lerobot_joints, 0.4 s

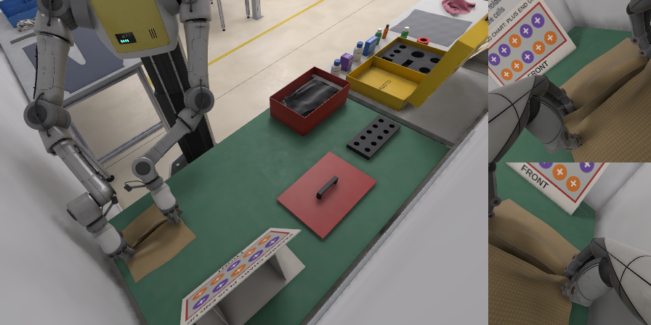R joints 52 25 -77 50 61 -24 13, 770 -154 836, 1 0 -100, 85 52 1, 1, tips 17 43 132, 25 60 135, 6 60 134, -11 46 60. L joints 35 -1 -54 55 -12 -76 94, 660 5 838, 4 2 -100, -86 -52 -4, 35, tips 13 -19 135, 26 -70 136, 7 -71 135, -11 -43 72. Torso joints 918. Base. Camera 1139 336 1727, -61 -2 -79, 12 99 -11
{"right_j1.pos": 52.4, "right_j2.pos": 24.9, "right_j3.pos": -76.7, "right_j4.pos": 49.8, "right_j5.pos": 61.1, "right_j6.pos": -23.6, "right_j7.pos": 13.3, "right_grip.pos": 1, "right_thumb_x.pos": 17.4, "right_thumb_y.pos": 42.7, "right_thumb_z.pos": 132.2, "right_index_x.pos": 24.7, "right_index_y.pos": 59.5, "right_index_z.pos": 134.7, "right_middle_x.pos": 6.5, "right_middle_y.pos": 59.9, "right_middle_z.pos": 133.9, "right_ring_x.pos": -10.8, "right_ring_y.pos": 46.4, "right_ring_z.pos": 59.9, "left_j1.pos": 35.2, "left_j2.pos": -1.3, "left_j3.pos": -54.0, "left_j4.pos": 55.4, "left_j5.pos": -12.0, "left_j6.pos": -75.9, "left_j7.pos": 94.3, "left_grip.pos": 34, "left_thumb_x.pos": 13.3, "left_thumb_y.pos": -18.9, "left_thumb_z.pos": 134.7, "left_index_x.pos": 25.8, "left_index_y.pos": -70.1, "left_index_z.pos": 135.6, "left_middle_x.pos": 6.8, "left_middle_y.pos": -71.0, "left_middle_z.pos": 135.1, "left_ring_x.pos": -10.7, "left_ring_y.pos": -43.2, "left_ring_z.pos": 71.6, "t1.pos": 918.5, "forward.pos": 0.0, "left.pos": 0.0, "turn_left.pos": 0.0}

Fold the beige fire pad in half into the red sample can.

{"right_j1.pos": 52.5, "right_j2.pos": 24.7, "right_j3.pos": -76.8, "right_j4.pos": 49.4, "right_j5.pos": 61.7, "right_j6.pos": -23.6, "right_j7.pos": 12.8, "right_grip.pos": 0, "right_thumb_x.pos": 17.4, "right_thumb_y.pos": 50.8, "right_thumb_z.pos": 129.2, "right_index_x.pos": 23.8, "right_index_y.pos": 54.0, "right_index_z.pos": 132.8, "right_middle_x.pos": 6.2, "right_middle_y.pos": 55.3, "right_middle_z.pos": 132.1, "right_ring_x.pos": -10.8, "right_ring_y.pos": 46.5, "right_ring_z.pos": 59.8, "left_j1.pos": 35.6, "left_j2.pos": -1.3, "left_j3.pos": -54.2, "left_j4.pos": 53.7, "left_j5.pos": -12.8, "left_j6.pos": -74.9, "left_j7.pos": 95.5, "left_grip.pos": 17, "left_thumb_x.pos": 13.9, "left_thumb_y.pos": -22.3, "left_thumb_z.pos": 133.8, "left_index_x.pos": 25.9, "left_index_y.pos": -60.4, "left_index_z.pos": 135.7, "left_middle_x.pos": 6.8, "left_middle_y.pos": -63.1, "left_middle_z.pos": 135.2, "left_ring_x.pos": -10.7, "left_ring_y.pos": -43.2, "left_ring_z.pos": 71.7, "t1.pos": 918.1, "forward.pos": 0.0, "left.pos": 0.0, "turn_left.pos": 0.0}
